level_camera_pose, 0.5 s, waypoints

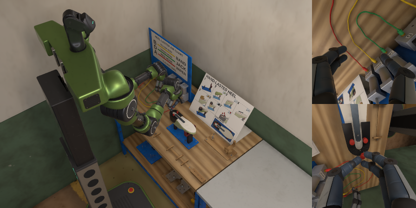R 9 1509 1422, -25 97 -4, -76 -23 -61, 0, tips 0 -14 145, 12 8 146, -12 -1 145. L -59 1546 1662, -8 100 3, 36 0 93, 80, tips 0 49 146, 12 -48 147, -12 -48 147. Base. Camera 2506, -4 72 69, 100 6 0
R502877605475597496424477439000t500500500i500500500m500500500 L485886666492600503536500593080t500500500i500500500m500500500 B500500500

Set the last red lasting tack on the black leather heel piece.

R502879605499598520423512437000t500505498i500494497m500498500 L485886665492600503536500593080
